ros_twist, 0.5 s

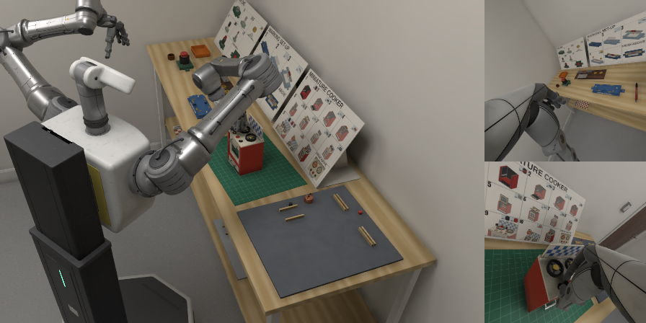R 569 -96 156, 0 0 -100, 24 -97 0, 0, tips 18 39 122, 19 64 123, 7 47 73, -11 44 65. L 465 381 378, 0 0 -100, -95 -32 0, 104, tips 9 10 133, 25 -112 135, 6 -113 135, -11 -113 131. Base. Camera -575 -926 1148, 64 44 -63, 59 -81 3

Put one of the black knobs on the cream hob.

right_twist: {linear: {x: 0.001, y: 0.000, z: -0.019}, angular: {x: 0.00, y: 0.00, z: 0.00}}
right_gripper: {position: 0.000}
right_thumb: {thumb_x: 0.000, thumb_y: 0.000, thumb_z: 0.000}
right_index: {index_x: 0.000, index_y: 0.000, index_z: 0.000}
right_middle: {middle_x: 0.000, middle_y: 0.000, middle_z: 0.000}
right_ring: {ring_x: 0.000, ring_y: 0.000, ring_z: 0.000}
left_twist: {linear: {x: 0.000, y: 0.000, z: 0.000}, angular: {x: 0.00, y: 0.00, z: 0.00}}
left_gripper: {position: 0.104}
left_thumb: {thumb_x: 0.000, thumb_y: 0.000, thumb_z: 0.000}
left_index: {index_x: 0.000, index_y: 0.000, index_z: 0.000}
left_middle: {middle_x: 0.000, middle_y: 0.000, middle_z: 0.000}
left_ring: {ring_x: 0.000, ring_y: 0.000, ring_z: 0.000}
cmd_vel: {linear: {x: 0.000, y: 0.000}, angular: {z: 0.000}}
